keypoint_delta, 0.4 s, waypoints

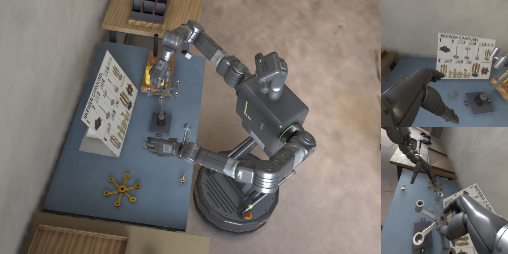R 29 1349 1167, 13 99 -11, -60 -1 -80, 16, tips 16 25 124, 16 67 126, 6 45 63, -10 43 56, -22 42 51. L 41 1435 945, -5 72 69, 100 0 7, 96, tips 15 12 123, 21 -106 124, 4 -106 125, -13 -107 122, -28 -104 102. Base. Camera 1626, 9 81 58, 99 -11 0

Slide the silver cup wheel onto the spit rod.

R499535501494499485512499509t502526491i503473490m500500500r500500500l500500500 L500500500 B500500500
